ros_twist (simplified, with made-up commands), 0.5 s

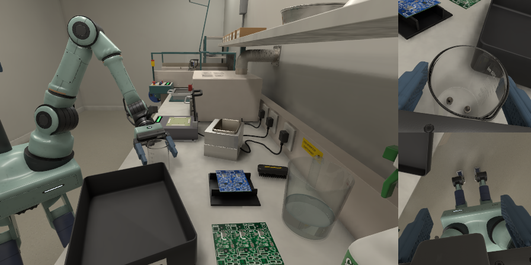R 297 7 350, 0 0 -100, 0 -100 0, 94. L 314 361 54, 85 -19 -49, -21 -98 0, 93. Camera 799 53 375, -65 65 -39, 71 71 0

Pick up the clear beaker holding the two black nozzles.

right_twist: {linear: {x: 0.000, y: 0.000, z: 0.000}, angular: {x: 0.00, y: 0.00, z: 0.00}}
right_gripper: {position: 0.094}
left_twist: {linear: {x: 0.002, y: 0.006, z: 0.042}, angular: {x: 0.00, y: 0.00, z: 0.00}}
left_gripper: {position: 0.064}
